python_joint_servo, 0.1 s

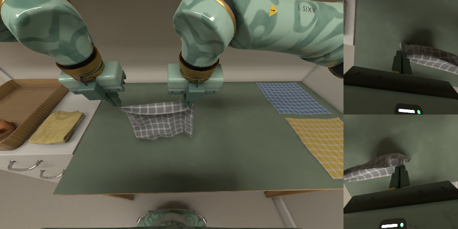R joints 117 22 -81 118 -129 121 53, 436 -46 1018, 25 1 -97, 2 -100 0, 2. L joints 141 45 -106 128 -106 96 -125, 438 164 1019, 25 0 -97, 7 -100 2, 2. Torso joints 224. Base. Head 0 50. Camera 194 0 1253, 64 0 -77, 0 -100 0
right.servo_j([2.038, 0.391, -1.405, 2.054, -2.245, 2.119, 0.921])
right.gripper.move(0.002)
left.servo_j([2.456, 0.778, -1.857, 2.231, -1.848, 1.674, -2.183])
left.gripper.move(0.002)
torso.move(0.224)
base.move(0.000, 0.000, 0.000)
head.move(0.000, 0.874)

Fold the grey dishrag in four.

right.servo_j([2.018, 0.392, -1.432, 2.015, -2.267, 2.086, 0.895])
right.gripper.move(0.000)
left.servo_j([2.424, 0.764, -1.880, 2.189, -1.875, 1.645, -2.198])
left.gripper.move(0.000)
